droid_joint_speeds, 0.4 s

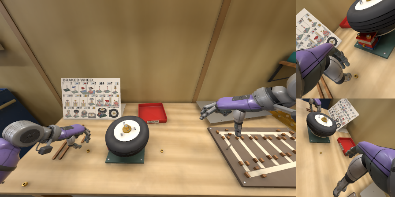R joints 48 64 -2 123 87 -87 -7, 416 -266 1070, 0 0 -100, 70 71 0, 96, tips 15 -12 123, 23 106 124, 6 106 125, -10 40 66. L joints 21 58 1 114 64 -65 -7, 442 323 902, -1 0 -100, -89 45 0, 20, tips 15 -30 123, 23 -64 125, 6 -65 124, -10 -40 65. Torso joints 455. Base. Head 0 34. Camera 164 0 1359, 83 0 -56, 0 -100 0

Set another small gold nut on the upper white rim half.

[0.00, 0.00, 0.00, 0.00, 0.00, 0.00, 0.00, 0.00, 0.000, 0.000, 0.000, 0.000, 0.000, 0.000, 0.000, 0.000, 0.000, 0.000, 0.000, 0.000, 0.12, 0.02, -0.15, -0.30, 0.47, 0.05, -0.86, 0.73, 0.000, 0.000, 0.000, 0.000, 0.000, 0.000, 0.000, 0.000, 0.000, 0.000, 0.000, 0.000, 0.000, 0.000, 0.000, 0.000, 0.00, 0.00]
